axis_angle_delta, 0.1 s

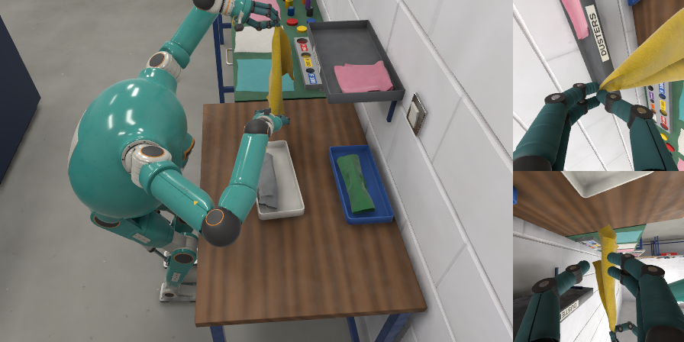R 460 -14 191, 29 83 -48, -95 31 -3, 25, tips 0 -21 146, 12 21 146, -12 21 147. L 476 184 414, 93 0 -38, -35 38 -86, 0, tips 0 6 144, 12 -7 146, -12 -4 145. Base. Camera 344 -1033 1045, 4 68 -74, 100 -6 -1

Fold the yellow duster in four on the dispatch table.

right position: -0.2 0.6 0.2; rotation: 0.89 0.09 0.44 3.4; gripper: 2.5; thumb: 0.0 0.0 0.0; index: 0.0 0.1 0.0; middle: 0.0 0.1 0.0
left position: 0.0 -0.5 2.1; rotation: 0.55 -0.78 -0.30 3.4; thumb: 0.0 -0.3 -0.1; index: 0.0 0.4 -0.2; middle: 0.0 0.2 -0.1
base: 0.0 0.0 0.0
